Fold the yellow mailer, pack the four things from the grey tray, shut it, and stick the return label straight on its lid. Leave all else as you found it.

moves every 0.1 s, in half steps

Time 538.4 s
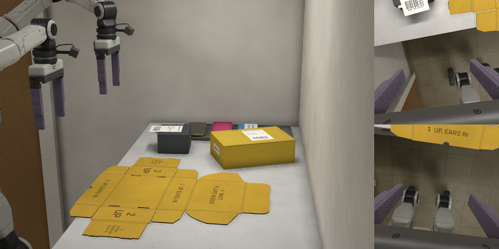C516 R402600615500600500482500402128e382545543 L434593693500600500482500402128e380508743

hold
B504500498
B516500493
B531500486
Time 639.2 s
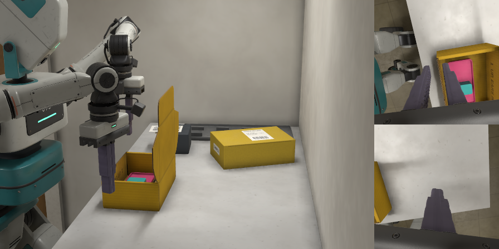C516 R455618528500600500455500411000e389565499 L453614628500600500598500481024e444544705

B473499541
B485499523
R502502498
R501502496 L503500495
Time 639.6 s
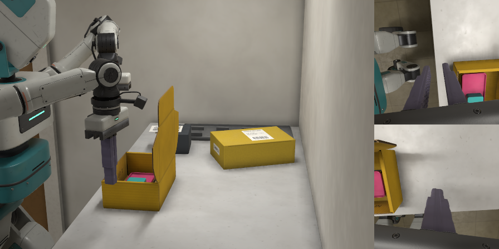C516 R455618541500600500465500406000e392565503 L442614640500600500600500492024e430544714

L502500498
hold
hold
hold
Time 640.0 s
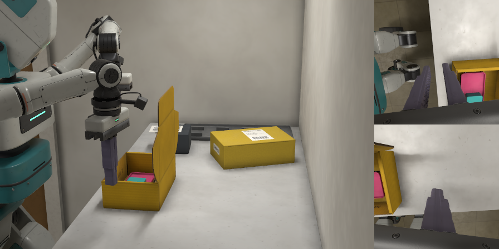C516 R455618540500600500464500407000e392565503 L443614639500600500600500492024e430544713

R509490505500530500524 L543496501500512500500
R517480507500560500500 L586494504500524500500
R524476510498572502500 L605494507500528500500
R522476509498572502500 L603490512500526500500e522520484
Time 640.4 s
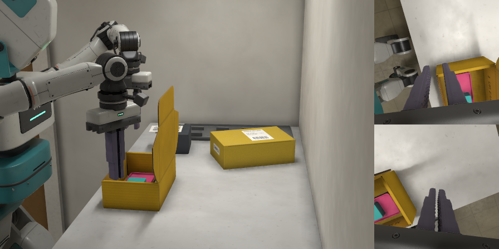C516 R459614542499600500429499430016e394563506 L460612640499600500597501475024e435549711

R522474509498572502500e516474526 L597482521500512500500e516512485
R522476509500572500500e514474526 L592474532500496500500e512508486
R522476511500570500500 L591470536500484502500e511504480
R522478509500570500500 L589468534500478502500
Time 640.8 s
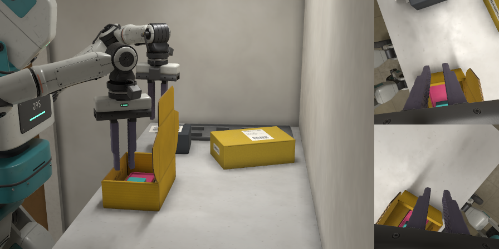C516 R464609544498600500403498476024e398558511 L480607646497600500598503480024e438551707

R525478506498572500500 L592474515502484500500
R531482505498568502500 L588482496
R559482504500542500500 L557492489
R581482501500514500500
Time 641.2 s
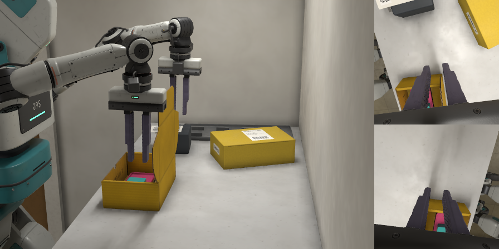C516 R474604544497600501401497516024e405555519 L495603646497600500599503485024e443553695

R557488503
R521496503
hold
hold
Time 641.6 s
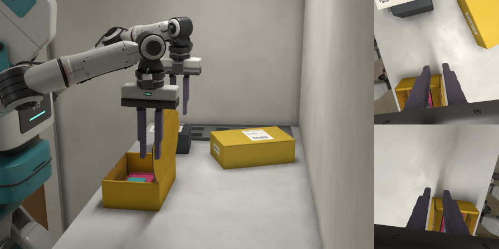C516 R479603545497600500401497516024e411555526 L495603646498600500599503484024e443553695

hold
hold
L502500498
hold
L502500500
